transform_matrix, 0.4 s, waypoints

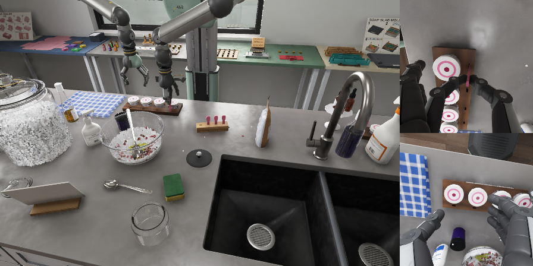R 398 -244 1057, 0 0 -100, -22 98 0, 78, tips 0 -50 145, 23 46 147, 0 46 147, -23 47 147. L 444 -57 991, 1 1 -100, 100 1 1, 0, tips 0 13 145, 23 -78 145, 0 -4 147, -23 -87 141. Base. Camera 1437 333 1597, -77 -18 -62, -21 98 -3
right matrix: -0.975 -0.222 0.002 0.398 -0.222 0.975 0.003 -0.244 -0.002 0.002 -1.000 1.057; gripper: 0.078; thumb: 0.000 -0.050 0.145; index: 0.023 0.046 0.147; middle: 0.000 0.046 0.147; ring: -0.023 0.047 0.147
left matrix: -0.009 1.000 0.006 0.444 1.000 0.009 0.013 -0.057 0.013 0.006 -1.000 0.991; gripper: 0.000; thumb: 0.000 0.013 0.145; index: 0.023 -0.078 0.145; middle: 0.000 -0.004 0.147; ring: -0.023 -0.087 0.141
base: 0.000 0.000 0.000

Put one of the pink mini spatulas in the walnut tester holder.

right matrix: -0.975 -0.222 -0.001 0.398 -0.222 0.975 -0.001 -0.244 0.001 0.000 -1.000 1.057; thumb: 0.000 -0.049 0.145; middle: 0.000 0.047 0.147; ring: -0.023 0.046 0.147
left matrix: -0.009 1.000 0.006 0.444 1.000 0.009 0.013 -0.057 0.013 0.006 -1.000 0.980; thumb: 0.000 0.005 0.141; index: 0.023 -0.079 0.145; middle: 0.000 0.008 0.141; ring: -0.023 -0.089 0.140
